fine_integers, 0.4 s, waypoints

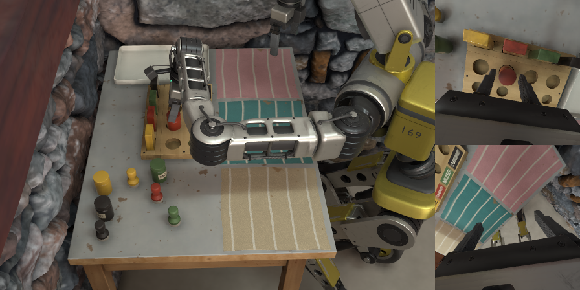R 345 -61 197, 0 0 -100, 0 -100 0, 110. L 519 243 79, 21 15 -97, 56 -83 0, 48. Base. Camera -120 994 1004, 37 -57 -74, -84 -54 0
34478,-6056,19658,-31398,38,6,11000,51884,24295,7854,-29035,-8982,-3834,4840,0,0,0

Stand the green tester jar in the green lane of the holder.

34472,-6054,19655,-31398,37,6,11000,49902,28984,10868,-29045,-8988,-3844,5455,27,2,1
